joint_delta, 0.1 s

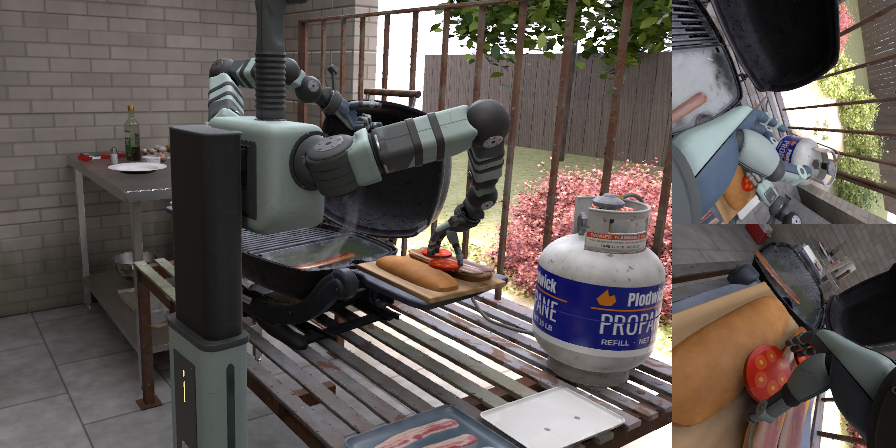R joints 117 39 37 101 15 -28 -105, 476 -146 322, 0 0 -100, 8 100 0, 81, tips 12 -15 101, 18 93 102, 3 94 103, -10 94 100. L joints 148 55 75 139 60 12 113, 466 116 659, 68 -73 1, -48 -43 77, 39, tips 12 -4 104, 13 -74 105, 6 -37 62, -8 -34 55. Torso joints 780. Base. Camera -683 -1174 772, 60 76 -24, 79 -61 2

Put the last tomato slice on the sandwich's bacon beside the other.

R497496498495498492492500t500500499i500500499m500500500r500500500 L500500500500500500499500t500500500i500500500m500500499r500500500 B500500500
